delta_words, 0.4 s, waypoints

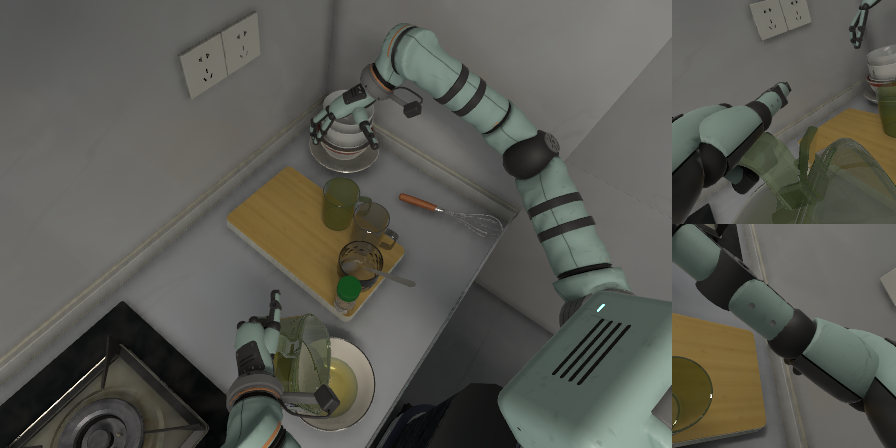R 63 573 553, 1 100 0, -99 1 -14, 73, tips 103 4 28, 18 89 104, 3 90 105. L -36 593 180, 26 84 48, 57 26 -78, 0, tips 55 -80 67, 19 -38 51, 4 -39 47. Camera 796, 8 85 53, 100 -9 0

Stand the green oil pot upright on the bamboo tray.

R right 0 tipaway 0 close 1t500500500i500500500m500500500 L up 1 tipaway 0t500500500i500498496m500497496
